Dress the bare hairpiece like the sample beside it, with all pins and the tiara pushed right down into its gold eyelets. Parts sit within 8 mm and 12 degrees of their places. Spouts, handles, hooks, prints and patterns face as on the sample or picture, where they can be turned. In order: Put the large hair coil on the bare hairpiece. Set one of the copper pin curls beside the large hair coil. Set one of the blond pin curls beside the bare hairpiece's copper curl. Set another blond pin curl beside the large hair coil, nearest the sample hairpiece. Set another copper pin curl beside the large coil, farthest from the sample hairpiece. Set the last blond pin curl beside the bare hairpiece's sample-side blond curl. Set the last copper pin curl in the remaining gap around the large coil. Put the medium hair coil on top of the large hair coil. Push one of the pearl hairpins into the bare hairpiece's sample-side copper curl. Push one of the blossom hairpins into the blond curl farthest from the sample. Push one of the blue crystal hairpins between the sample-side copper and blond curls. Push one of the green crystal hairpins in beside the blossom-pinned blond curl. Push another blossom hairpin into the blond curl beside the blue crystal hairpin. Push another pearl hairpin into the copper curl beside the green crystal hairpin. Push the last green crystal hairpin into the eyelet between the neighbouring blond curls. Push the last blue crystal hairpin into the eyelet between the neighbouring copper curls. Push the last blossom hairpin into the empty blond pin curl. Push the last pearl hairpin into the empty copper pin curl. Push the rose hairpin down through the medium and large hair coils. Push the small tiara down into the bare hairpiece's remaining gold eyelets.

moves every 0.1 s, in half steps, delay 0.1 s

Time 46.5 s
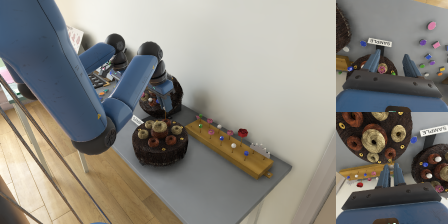C532 R495614434520596517437500578015e454576352 L450619474505600504437500578063e386579423

R501540498
R500540500
R500536500
R498532499
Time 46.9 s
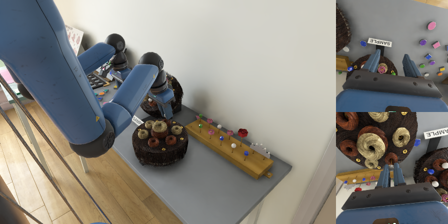C532 R495621434520596517437500578015e453577351 L450619474505600504437500578063e386579423

R501526498
R501516498 L500500500
R501514498
R501508498
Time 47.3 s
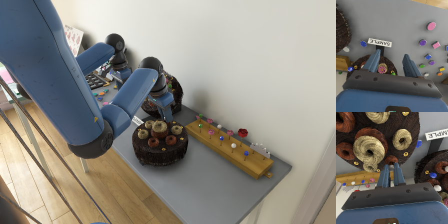C532 R495624434521596518437500578015e453577351 L449619474506600504437500578063e386579423

R501502498
hold
hold
hold
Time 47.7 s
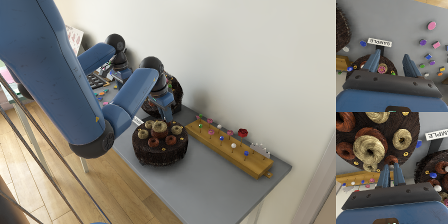C532 R495624434520596517437500577015e453577351 L450619474505600504437500578063e386579423

R498498499
hold
R500500500
hold
